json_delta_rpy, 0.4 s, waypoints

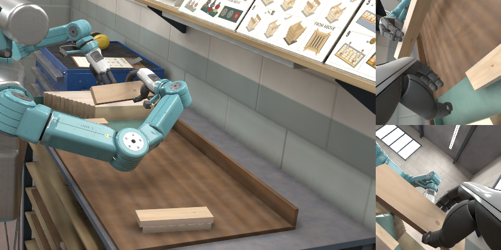R 522 58 213, -19 76 -61, -15 60 79, 51, tips 14 13 124, 21 79 125, 4 80 125. L 496 267 164, 36 18 -92, -28 96 7, 36, tips 16 -23 124, 21 -72 125, 4 -75 125. Base. Camera -123 -1660 696, 42 85 -31, 90 -42 10

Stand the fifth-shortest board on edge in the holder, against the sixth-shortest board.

{"right": {"position": {"x": -0.2, "y": -0.9, "z": 0.3}, "grip": 0.38, "thumb": {"thumb_x": 3.2, "thumb_y": 40.0, "thumb_z": -11.7}, "index": {"index_x": -1.4, "index_y": -26.2, "index_z": -6.0}, "middle": {"middle_x": 0.6, "middle_y": -15.5, "middle_z": -3.9}}, "left": {"position": {"x": -20.2, "y": -67.8, "z": 40.0}, "rotation": {"roll": -17.8, "pitch": -3.5, "yaw": -1.0}, "grip": 0.42, "thumb": {"thumb_x": -1.0, "thumb_y": 3.5, "thumb_z": 1.0}, "index": {"index_x": 0.0, "index_y": -1.5, "index_z": 0.5}, "middle": {"middle_x": 0.0, "middle_y": 1.1, "middle_z": 0.3}}, "base": {"forward": -0.6, "left": 0.3, "turn_left": 0.0}}
